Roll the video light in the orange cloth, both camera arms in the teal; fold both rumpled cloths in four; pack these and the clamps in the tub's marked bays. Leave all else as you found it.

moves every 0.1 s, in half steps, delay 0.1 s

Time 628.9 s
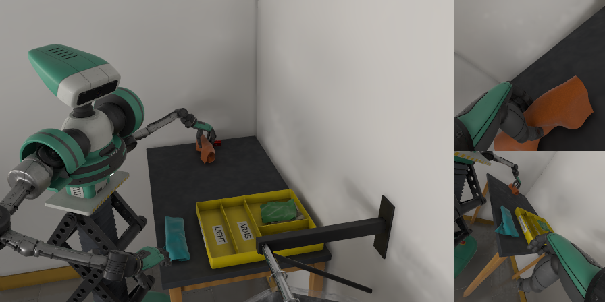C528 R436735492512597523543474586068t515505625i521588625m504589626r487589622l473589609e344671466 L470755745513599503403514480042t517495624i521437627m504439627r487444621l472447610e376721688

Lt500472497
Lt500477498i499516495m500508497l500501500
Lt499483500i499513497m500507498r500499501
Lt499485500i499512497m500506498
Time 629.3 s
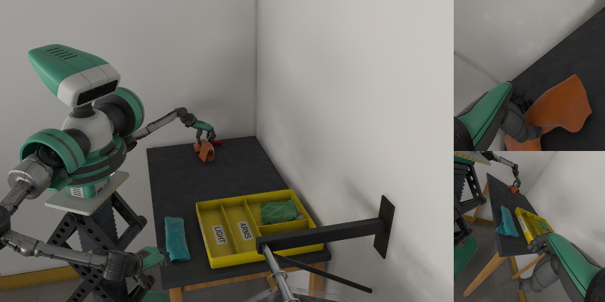C528 R436735492512597523543474586068t515505625i521588625m504589626r487589622l473589609e344671466 L469754745513599503403514480039t516494624i521438627m504442627r487444621l472448610e376720688

Lt500483500i500513497m501507498l500501500
Lt500481499i500513496r500501500l500502500
Lt500479498i499514496m500507497
Lt500478498i498515495m500508496
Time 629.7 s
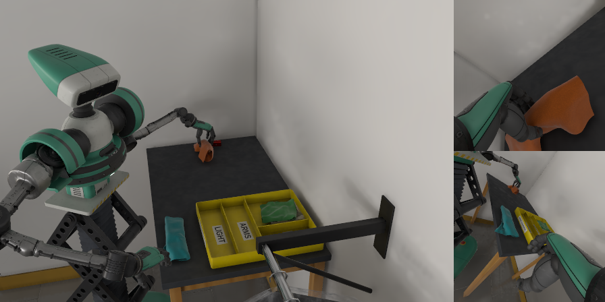C528 R436735492512597523543474586068t515505625i521588625m504589626r487589622l473589609e344671466 L469754745513599503403514480039t515495625i522439627m504443627r487443622l472450610e376720688

Lt501477498r500501500
Lt501475498i499516495m501509497
Lt501474498i499517495r500502499
L499484496t500479499i499514496m501508497r500501500
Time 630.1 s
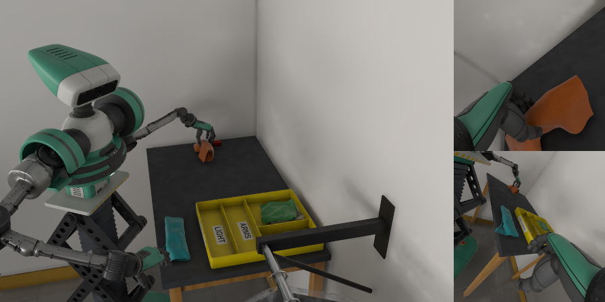C528 R436735492512597523543474586068t515505625i521588625m504589626r487589622l473589609e344671466 L469754745513599503403514480038t515494625i521439628m504443627r487445621l472451610e376720688

L497460490499502498500t500482499i499513496
L496442478500502497500t500480499i499514496
L499436466500504497500t500479499i499515496m500509497r500501500
L506440448500504497500t500477498i499516495m500509496
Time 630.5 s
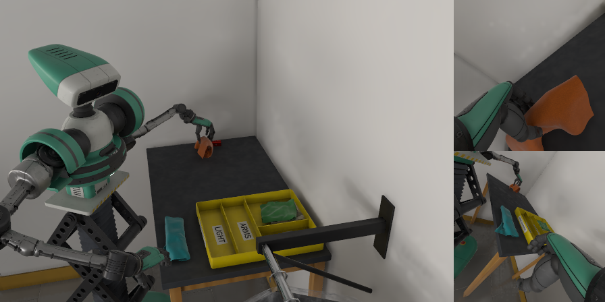C528 R436735492512597523543474586068t515505625i521588625m504589626r487589622l473589609e344671466 L469747742515599503403515481038t515494625i521439628m504443628r487445621l472451610e374720689

L517448432499504496500t501476498i499516495m500509496
L526462418500504497500t501474498i499517495m501510496r500501500
L532470406500504497500t501473497
L533476400502504496500t501472497i498518494m501510495r500501499
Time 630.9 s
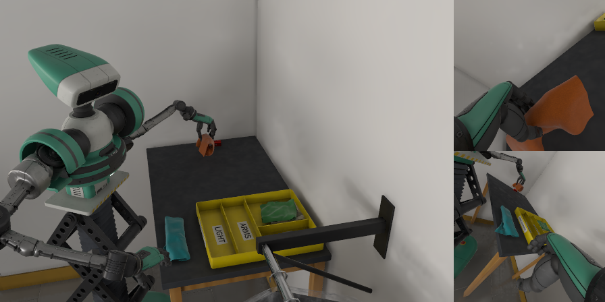C528 R436735492512597523543474586068t515505625i521588625m504589626r487589622l473589609e344671466 L473738728517598503403517484038t515495625i522440628m504444628r487447621l472451610e372721686

L530482397501506494500t501470497i498519494m500511495r500502499
L529488398t501469496
L528494401499504496500t501475498i499516495m500510496r500499500
L526496405501504494500t500479499i498514496m501509497r500499501
